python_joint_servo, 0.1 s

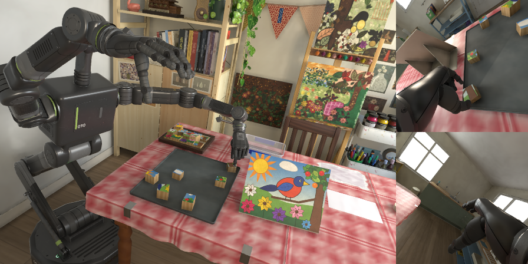R joints 139 26 -91 41 -90 50 -172, 749 -242 552, 63 8 -77, 76 15 63, 96, tips 15 -12 123, 21 106 124, 4 106 125, -13 107 122, -28 104 102. L joints 100 53 -89 51 121 -67 -59, 640 416 64, 0 0 -100, -64 77 0, 30, tips 15 -16 125, 15 -77 125, 7 -43 74, -10 -40 66, -21 -39 60. Torso joints 157. Base. Camera 1106 -657 702, -49 77 -41, 80 58 12
right.servo_j([2.432, 0.454, -1.589, 0.718, -1.574, 0.867, -3.002])
right.gripper.move(0.096)
right.move_thumb(0.015, -0.012, 0.123)
right.move_index(0.021, 0.106, 0.124)
right.move_middle(0.004, 0.106, 0.125)
right.move_ring(-0.013, 0.107, 0.122)
right.move_little(-0.028, 0.104, 0.102)
left.servo_j([1.741, 0.929, -1.554, 0.892, 2.107, -1.171, -1.033])
left.gripper.move(0.030)
left.move_thumb(0.015, -0.016, 0.125)
left.move_index(0.015, -0.077, 0.125)
left.move_middle(0.007, -0.043, 0.074)
left.move_ring(-0.010, -0.040, 0.066)
left.move_little(-0.021, -0.039, 0.060)
torso.move(0.157)
base.move(0.000, 0.000, 0.000)

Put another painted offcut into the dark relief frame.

left.servo_j([1.702, 0.930, -1.545, 0.889, 2.111, -1.146, -1.054])
left.move_thumb(0.016, -0.016, 0.125)
left.move_index(0.015, -0.078, 0.125)
left.move_middle(0.007, -0.043, 0.073)
left.move_little(-0.021, -0.039, 0.059)
